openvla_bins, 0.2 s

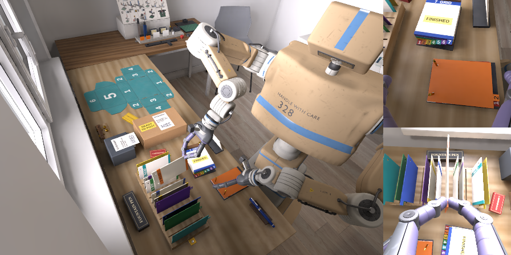R -21 104 858, -54 76 36, -51 -64 57, 0, tips 0 -6 146, 0 7 146. L 163 204 956, -45 15 88, 80 -38 47, 126, tips 0 91 135, 0 -90 136. Base. Camera 914, 7 -69 -72

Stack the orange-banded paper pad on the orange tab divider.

144 129 111 114 131 105 0 128 132 125 128 122 122 116 133 92 163 102 124 255 128 128 128 128 128 128 128 128 128
